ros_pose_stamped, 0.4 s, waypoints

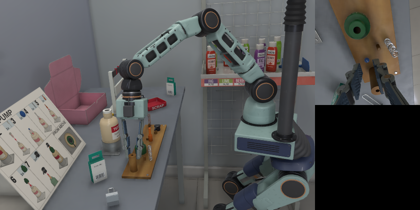R 377 482 55, -6 26 -96, -97 -25 0, 25. Base. Camera -109 1242 574, 42 -83 -37, -90 -42 -7
pose: {position: {x: 0.3770, y: 0.4821, z: 0.0547}, orientation: {x: -0.783, y: 0.607, z: 0.106, w: 0.085}}
gripper: {position: 0.0254}
base: {forward: 0.0000, left: 0.0000, turn_left: 0.000}

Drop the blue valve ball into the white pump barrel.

pose: {position: {x: 0.3765, y: 0.4855, z: 0.0360}, orientation: {x: -0.783, y: 0.606, z: 0.107, w: 0.085}}
base: {forward: -0.0002, left: -0.0001, turn_left: 0.000}
